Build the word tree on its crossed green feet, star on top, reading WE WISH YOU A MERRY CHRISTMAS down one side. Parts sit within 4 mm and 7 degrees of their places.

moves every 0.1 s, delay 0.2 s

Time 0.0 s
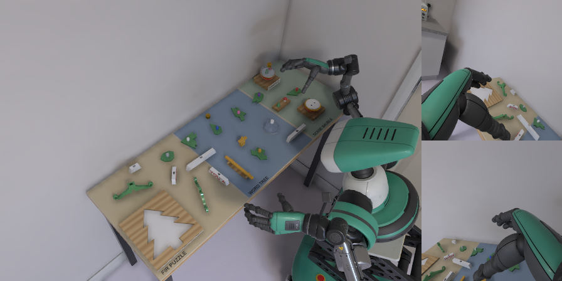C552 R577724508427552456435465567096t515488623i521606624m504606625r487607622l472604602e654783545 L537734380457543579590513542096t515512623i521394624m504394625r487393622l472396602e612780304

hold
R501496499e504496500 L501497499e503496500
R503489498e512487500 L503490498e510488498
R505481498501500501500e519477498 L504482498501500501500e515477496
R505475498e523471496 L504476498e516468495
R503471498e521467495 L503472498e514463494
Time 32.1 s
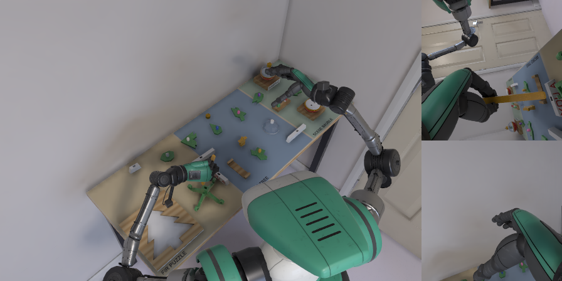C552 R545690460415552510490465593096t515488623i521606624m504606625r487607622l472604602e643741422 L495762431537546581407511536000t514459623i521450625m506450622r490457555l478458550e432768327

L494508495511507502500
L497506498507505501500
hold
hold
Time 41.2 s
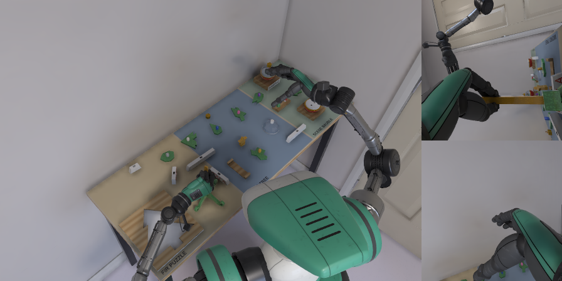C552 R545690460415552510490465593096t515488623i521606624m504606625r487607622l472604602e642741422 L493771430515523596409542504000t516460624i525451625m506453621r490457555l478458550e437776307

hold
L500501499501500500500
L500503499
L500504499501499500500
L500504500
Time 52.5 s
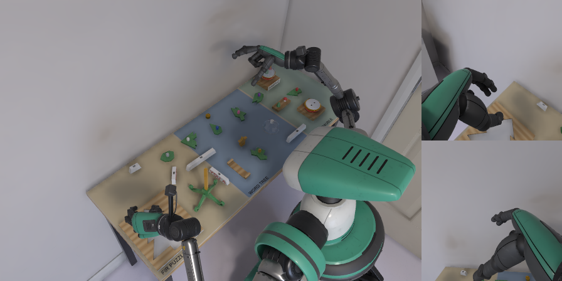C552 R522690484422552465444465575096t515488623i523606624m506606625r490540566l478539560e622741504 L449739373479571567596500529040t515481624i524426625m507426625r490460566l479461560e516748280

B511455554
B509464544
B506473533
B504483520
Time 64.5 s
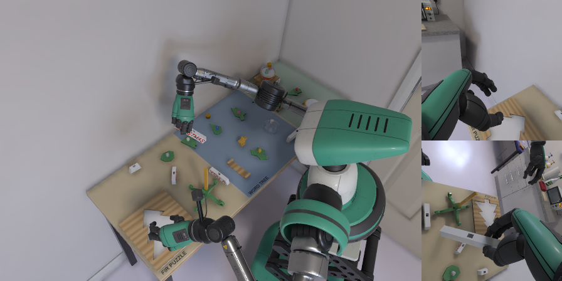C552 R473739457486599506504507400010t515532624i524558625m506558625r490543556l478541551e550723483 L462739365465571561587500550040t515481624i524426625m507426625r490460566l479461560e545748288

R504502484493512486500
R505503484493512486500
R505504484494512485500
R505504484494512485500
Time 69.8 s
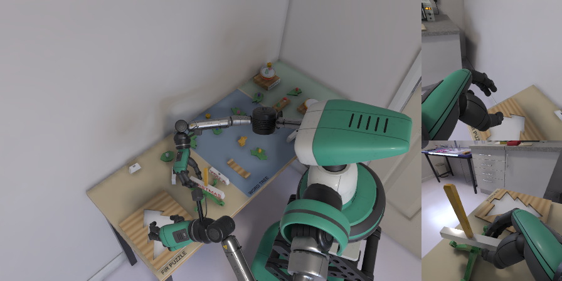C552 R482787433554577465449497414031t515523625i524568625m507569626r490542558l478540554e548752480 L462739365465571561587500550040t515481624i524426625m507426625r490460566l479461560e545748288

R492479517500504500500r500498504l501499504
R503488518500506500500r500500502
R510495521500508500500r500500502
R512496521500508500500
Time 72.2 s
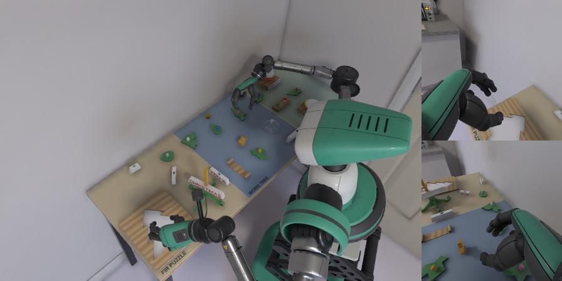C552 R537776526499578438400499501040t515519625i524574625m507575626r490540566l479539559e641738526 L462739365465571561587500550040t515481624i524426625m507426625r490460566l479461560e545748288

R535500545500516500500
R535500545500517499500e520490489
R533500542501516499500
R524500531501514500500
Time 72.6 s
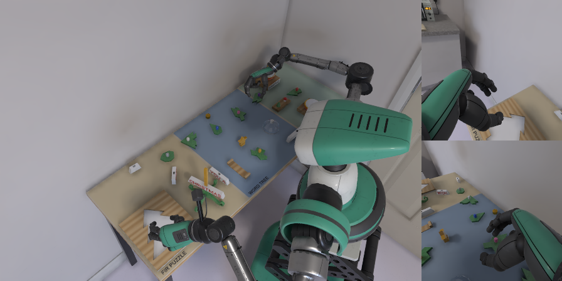C552 R551776546485578439403500524040t515519625i524574625m507575626r490540566l479539559e651732521 L462739365465571561587500550040t515481624i524426625m507426625r490460566l479461560e545748288

R514500518500510500500
R506500507500505499500
hold
hold
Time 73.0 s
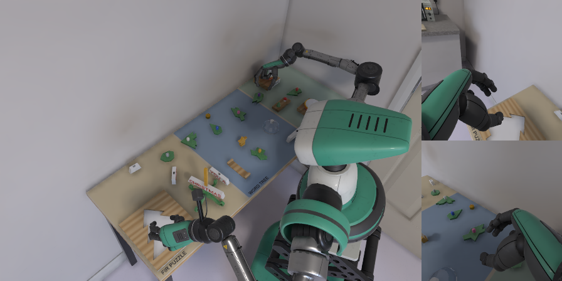C552 R560776557474578443409500541040t515519625i524574625m507575626r490540566l479539559e655729519 L462739365465571561587500550040t515481624i524426625m507426625r490460566l479461560e545748288

R500500500500500500500
B500501499
B497505495
B493512488
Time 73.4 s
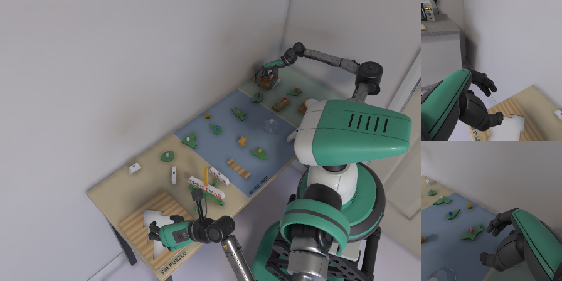C552 R560776558474579444409500542040t515519625i524574625m507575626r490540566l479539559e655729519 L462739365465571561587500550040t515481624i524426625m507426625r490460566l479461560e544748288

B488520479
B484528471
B480534465
B478540460
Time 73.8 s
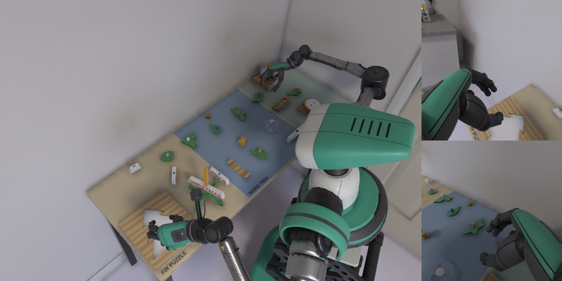C552 R570776552471578445411500546040t515519625i524574625m507575626r490540566l479539559e662729507 L461739365468571563589500545040t515481624i524426625m507426625r490460566l479461560e539748283

B476543455
B475546452
B475546452
B475545453
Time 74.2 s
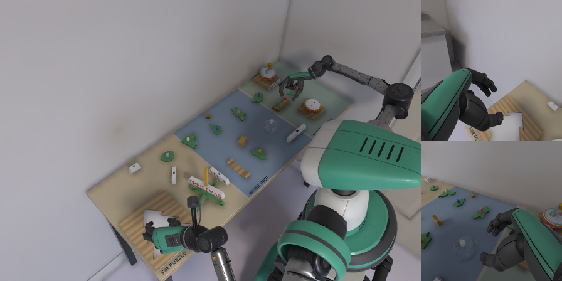C552 R590776535465579449418500557040t515519625i524574625m507575626r490540566l479539559e677729479 L459739364477571566594500533040t515481624i524426625m507426625r490460566l479461560e526748273

B476543455
B478539459
B481534464
B485527471
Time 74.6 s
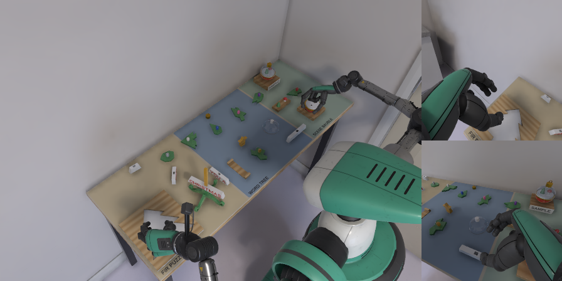C552 R610776515458579455426500568040t515519625i524574625m507575626r490540566l479539559e688729449 L457739363486571569598500520040t515481624i524426625m507426625r490460566l479461560e511748264

B489520479
B493512488
hold
hold
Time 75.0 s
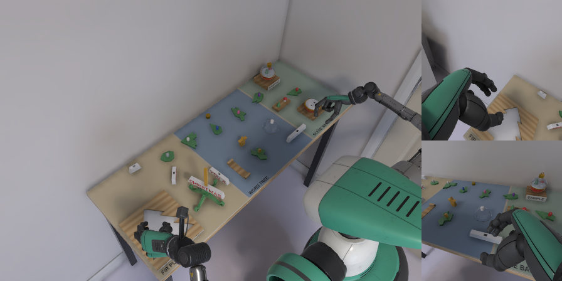C552 R618776504455579457431500573040t515519625i524574625m507575626r490540566l479539559e692729433 L455740362490571570599500514040t515481624i524426625m507426625r490460566l479461560e503748261

hold
hold
hold
R494505506
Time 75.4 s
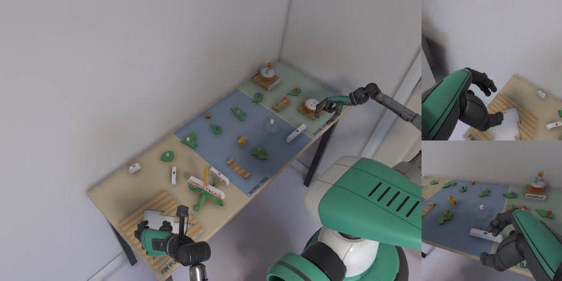C552 R618776505455578457431500573040t515519625i524574625m507575626r490540566l479539559e692729433 L455739363490571570599500514040t515481624i524426625m507426625r490460566l479461560e503748261

R488513514
R483521521
R480525525
R479528525
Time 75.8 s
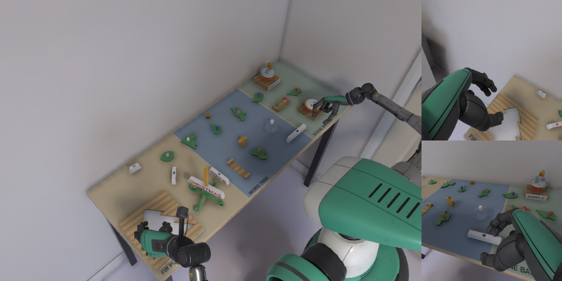C552 R614781510455578457431500572040t515519625i524574625m507575626r490540566l479539559e688733438 L455739363490571570599500514040t515481624i524426625m507426625r490460566l479461560e503748261

R481529522
R486526515
R492521509501500499500
R497511504
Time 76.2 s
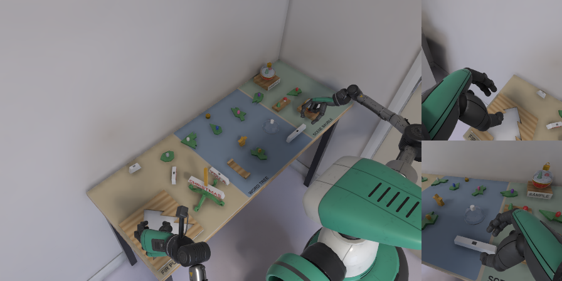C552 R606793519455578457431501572040t515519625i524574625m507575626r490540566l479539559e679742447 L455740363490571570599500514040t515481624i524426625m507426625r490460566l479461560e503748261

hold
hold
hold
R500500500
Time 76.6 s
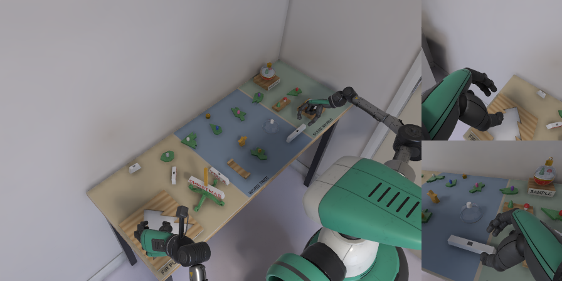C552 R605795520456579457431501572040t515519625i524574625m507575626r490540566l479539559e677744448 L455739363490571570599500514040t515481624i524426625m507426625r490460566l479461560e503748261

hold
R501500500
R501500501
hold
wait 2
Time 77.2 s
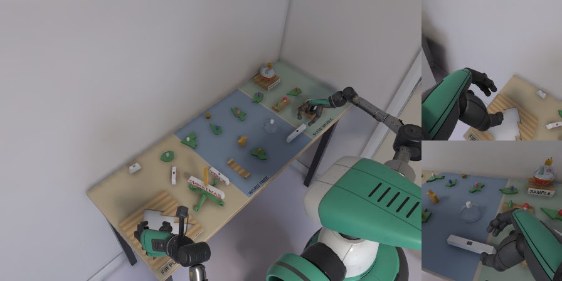C552 R605796520456579457431501572040t515519625i524574625m507575626r490540566l479539559e677744448 L455739363490571570599500514040t515481624i524426625m507426625r490460566l479461560e503748261

R498504498500499501500t500506500i500496501m500494500
R497509496i500496501
R495513495t500505500i500495500m500494500
R494515494m500498499
R494515494t500508498i499494498m499495498r500500499l500500499
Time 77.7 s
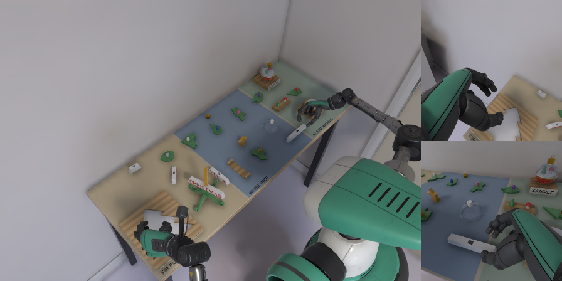C552 R604799519456579457430500572029t515525625i524570626m507569626r490540566l479539559e677745448 L455739363490571570599500514040t515481624i524426625m507426625r490460566l479461560e503748261

R494514494t500502499i499498499m500498499r500500501l500500501
R495511495t500507498i499496499m500496499r500500499l500500499
R497506497t501512497i499494499m500494498r500500497l501500497
R499502499t501514496i499493499m499493498l501501497
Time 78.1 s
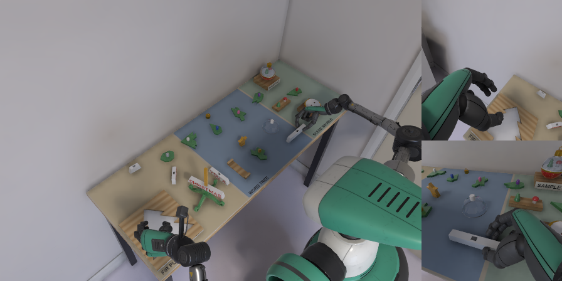C552 R602805516456579457430500572020t515530623i523566624m506565624r490540566l478539559e677746449 L455739363490571570599500514040t515481624i524426625m507426625r490460566l479461560e503748261

Rt499493502i501503501m500503502r500500502l500500502
Rt499491502m500505502r500500502l500500502
Rt499490502i501505501r500500502
Rt500500501i500499501m500498501r500500501l500500501
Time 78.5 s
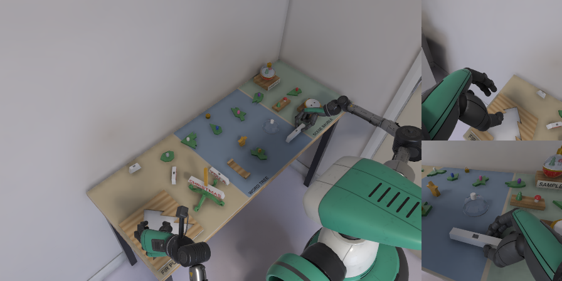C552 R601805516456579457430500572020t515530624i523565625m506565625r490540565l478539559e677746449 L455739363490571570599500514040t515481624i524426625m507426625r490460566l479461560e503748261

Rt500505500i500496500m500495500
Rt500507500i500494500m500494500
Rt500506500i500494500m500494500
Rt500504500i500495500m500494500
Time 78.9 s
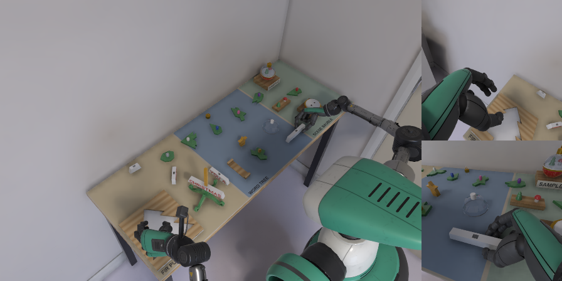C552 R601805516456579457430500572016t515531624i524563625m506562626r490540566l478539560e677746449 L455739363490571570599500514040t515481624i524426625m507426625r490460566l479461560e503748261

Rt500499500m500499499
Rt501509497i499496498m500496497r500500499l501500499
Rt502518494i499493497m500493496r500500497l501500497
hold
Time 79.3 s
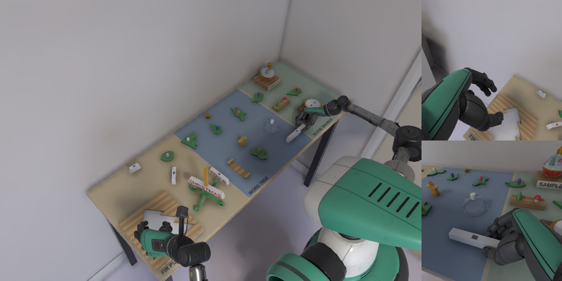C552 R601805516456579457430500572013t515531625i524559626m506560625r490540566l478539560e677746449 L455739363490571570599500514040t515481624i524426625m507426625r490460566l479461560e503748261

R500494500t501516495r500500497l501500497
R499487498500499500500t501515495r500500497l501501497
R491479492500495500500r500500497
R481474485500490500500r500500497l500500498
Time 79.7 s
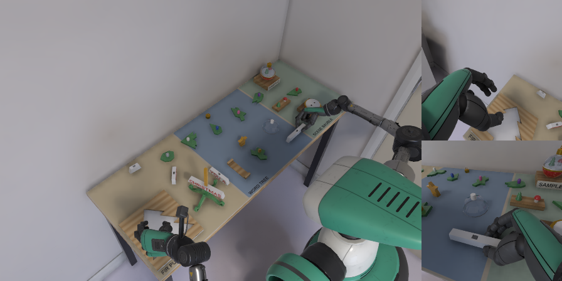C552 R601803516456579457430500571011t515533624i524559625m507559625r490540562l479539556e677745448 L455739363490571570599500514040t515481624i524426625m507426625r490460566l479461560e503748261

R472470478500487500500r500500497l500500498
R467470474499487500500t502516495i498493498m499492497l500500498
R465470471499487500500t502518494i498492498r500501498l500501498
R465471471500488500500t502520493i498491497m499490496
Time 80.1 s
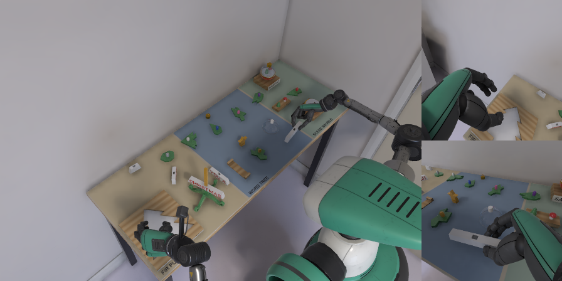C552 R591792507464579450419500559011t515533624i524559625m507559625r490540559l479540553e676744449 L455739363490571570599500514040t515481624i524426625m507426625r490460566l479461560e503748261

R464471470500488500500t502521492i498490496l500501499
R464472470500488500500r499501499l500501499
R464473470500488500500
R464473470499489501500e481499511
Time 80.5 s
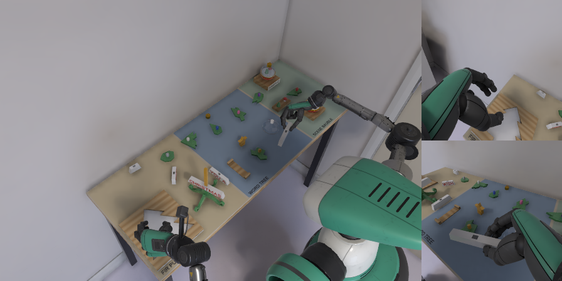C552 R577780494474579444410501544010t515534624i523559625m507559625r490541557l478541551e671745452 L455739363490571570599500514040t515481624i524426625m507426625r490460566l479461560e503748261

R465474470499489501500r500502499e480493511
R465474471500489500500e477483512
R465474471500489500500e476475511
R464473470500489501500t502518494i499491497m499491496e474475510
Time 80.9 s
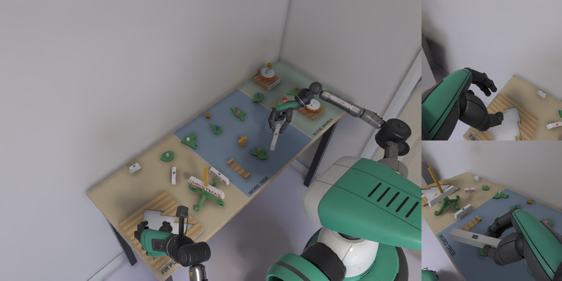C552 R562769482483579440404501528010t515534624i523560625m507559625r490543556l478542551e662743457 L455739363490571570599500514040t515481624i524426625m507426625r490460566l479461560e503748261

R464473469500488501500t502514496i499493498m499493497e471477509
R463474469500488500500e467480508
R463474470500489500500e463482507
R463474469500489500500t501515495e461485505
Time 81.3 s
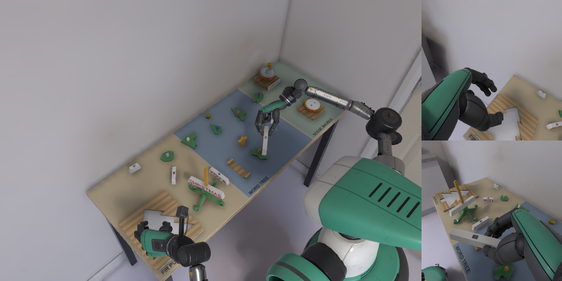C552 R547758469493579439401500511011t515533624i523560626m506559625r490543556l478542551e650733461 L455740363490571570599500514040t515481624i524426625m507426625r490460566l479461560e503748261

R464473469500488501500e458486503
R464474469499488500500t501517494i499491497m500492497
R463474469500487500500t502519493m500491496
R464476469500487500500t502521492i498490496m500490496
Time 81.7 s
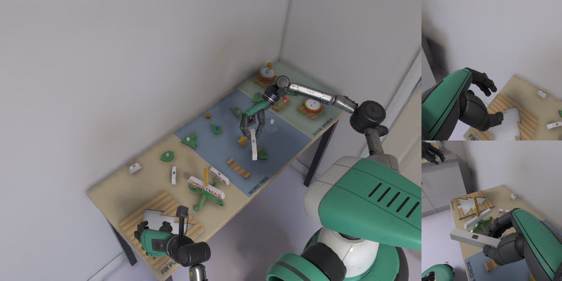C552 R532747456504578438400501494011t515534624i524560626m506559625r490543556l478542551e632726462 L455739363490571570599500514040t515481624i524426625m507426625r490460566l479461560e503748261

R471480475500488501500
R481486483500490501500
R491493492m499490495
hold
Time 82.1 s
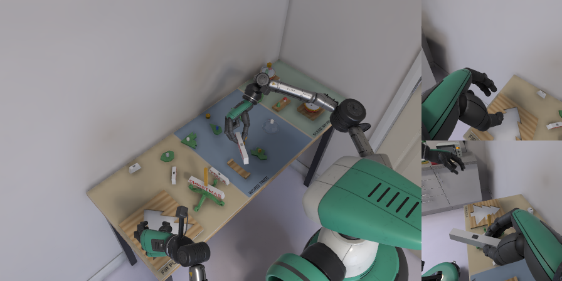C552 R520739445515579440403500476010t515534624i523560625m507560626r490543556l478542551e614723459 L455740363490571570599500514040t515481624i524426625m507426625r490460566l479461560e503748261

R501499500499500500500
hold
R500500500
hold
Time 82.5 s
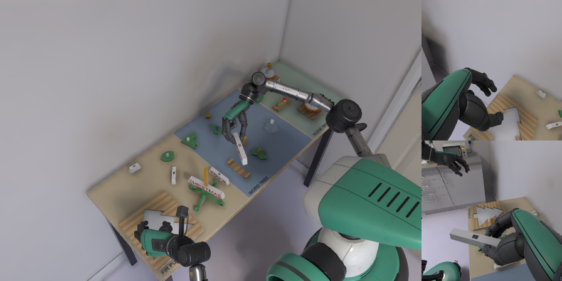C552 R520738444516578440403500475010t515534624i523560625m507559625r490543556l478542551e613722458 L455739363490571570599500514040t515481624i524426625m507426625r490460566l479461560e503748261

B501496505
B503489515
B505479528
B507471539
B509463550
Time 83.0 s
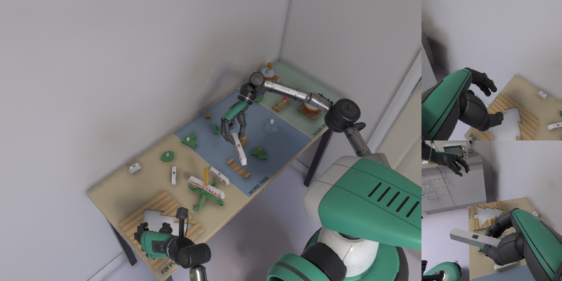C552 R518738444518578440404500472010t515534624i523560625m507559625r490543556l478542551e610722462 L456740361488571570599500517040t515481624i524426625m507426625r490460566l479461560e509748260

B511457559
B513452567
Rt501514495i500492497m499493497 B514448573
B515445578
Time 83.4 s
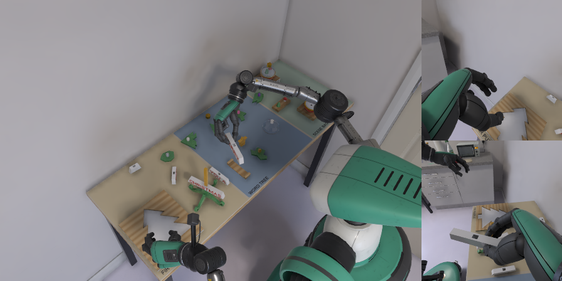C552 R512738444526578444409500458010t515534624i523560625m507559625r490543556l478542551e599722477 L463739352478571567595500532040t515481624i524426625m507426625r490460566l479461560e533748261

Ri499493498 B516443580
B517443580
B516444578
B515447575
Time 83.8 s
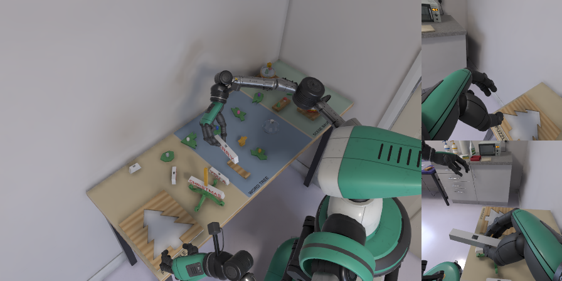C552 R502738441539578451421500438011t515533624i524560625m506559625r490543556l478542551e579722493 L476739341463571560585500552040t515481624i524426625m507426625r490460566l479461560e564748268

B513450570
B512455563
B510461554
B508469543
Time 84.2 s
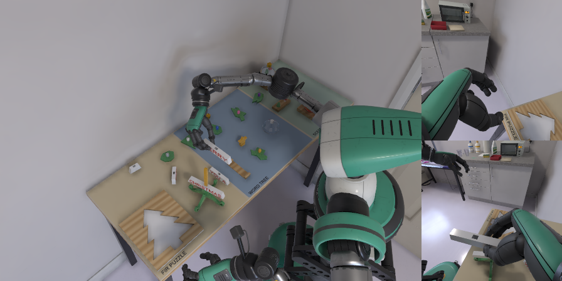C552 R494738437548578460436500423011t515533624i524560625m506559625r490543556l478542551e558722504 L489739334451571551572500569040t515481624i524426625m507426625r490460566l479461560e591748280

B505477532
B503486521
B501494509
hold
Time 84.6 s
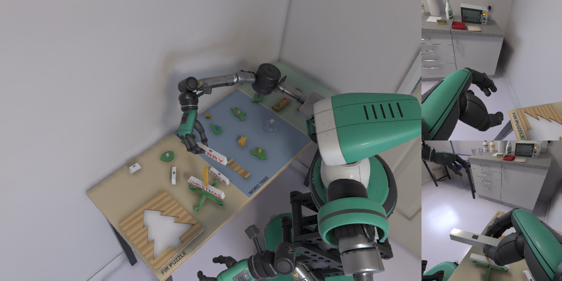C552 R489739434553578466446500416011t515533624i524560625m506559625r490543556l478542551e547722507 L497739331445571544563500577040t515481624i524426625m507426625r490460566l479461560e603748288

hold
hold
hold
R493518497
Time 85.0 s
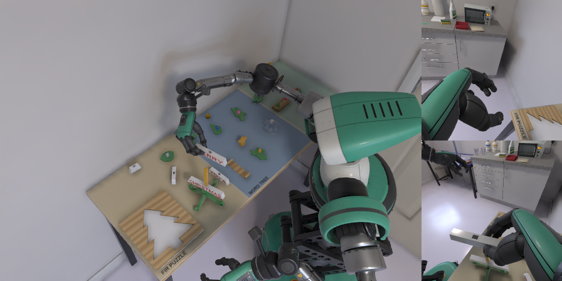C552 R489738433553578467447500415011t515533624i524560625m506559625r490543556l478542551e547722507 L498740330445571544563500578040t515481624i524426625m507426625r490460566l479461560e603748288

R486534492499499501500
R489528493t501516495i499492497
R495510497
Rt501518494i499491497m500492497
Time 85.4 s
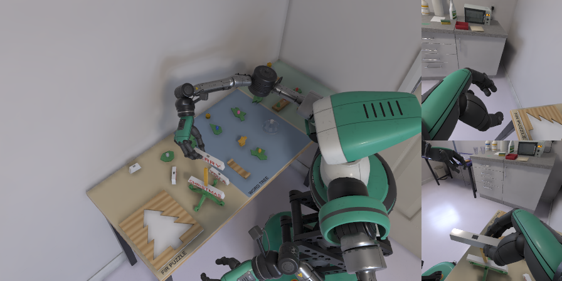C552 R486747432553578467447499415011t515533624i524560625m506559625r490543556l478542551e545727505 L498739330445571544563500578040t515481624i524426625m507426625r490460566l479461560e603748288

Rt501515496i499493498m500494498
hold
Rt501514495
Rm500493497
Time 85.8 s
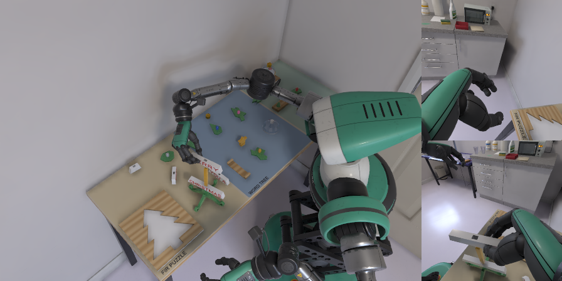C552 R485748431552578467447499415011t514534624i524559625m506560626r490543556l478542551e545727505 L498739330445571544563500578040t515481624i524426625m507426625r490460566l479461560e603748288

R501499499
hold
hold
hold
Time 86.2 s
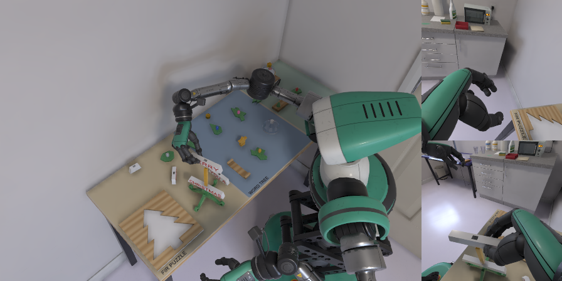C552 R485748431552578467447499415011t514533624i524559625m507560626r490543556l478542551e545727505 L498739330445571544563500578040t515481624i524426625m507426625r490460566l479461560e603748288

R500503500500501499500
R501506501499502499500
R501507501499502499500
R500505501499502499500t502514495m499493497
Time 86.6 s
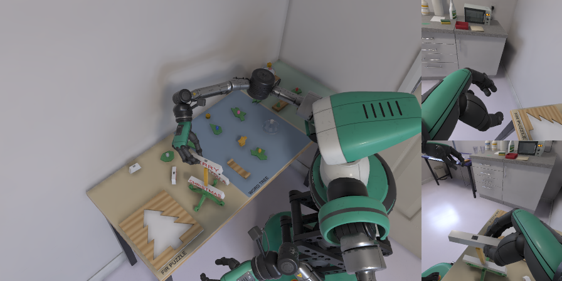C552 R485749431553578466446499416011t514533624i524559625m507560626r490543556l478542551e545727506 L498740330445571544563500578040t515481624i524426625m507426625r490460566l479461560e603748288

R500506499500501499500
R500508499
R500508500
R500508501
